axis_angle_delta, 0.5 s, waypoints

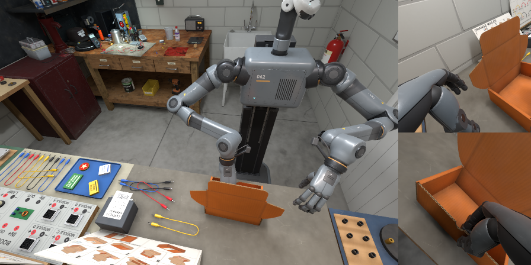R 454 -159 46, -23 0 -97, 97 11 -23, 0, tips 17 37 123, 24 52 124, 6 49 123, -12 45 119. L 540 87 182, 1 -32 -95, -94 33 -12, 72, tips 17 -3 124, 28 -90 125, 6 -93 125, -17 -91 121. Base. Camera 920 -190 831, -70 -15 -70, -16 99 -4

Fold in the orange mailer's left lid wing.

right position: -0.4 -0.2 -1.1; rotation: -0.15 0.99 0.00 1.1; thumb: 0.5 3.5 -1.8; index: -0.2 -2.0 -1.0; middle: 0.0 -0.7 -0.4; ring: 0.0 -0.2 -0.1
left position: 1.0 0.6 0.4; rotation: -0.09 0.40 0.91 19.0; gripper: 6.2; thumb: 0.0 -0.4 0.0; index: 0.0 0.6 0.0; middle: 0.0 0.7 0.0; ring: 0.0 0.6 0.0
base: 0.0 0.0 0.0
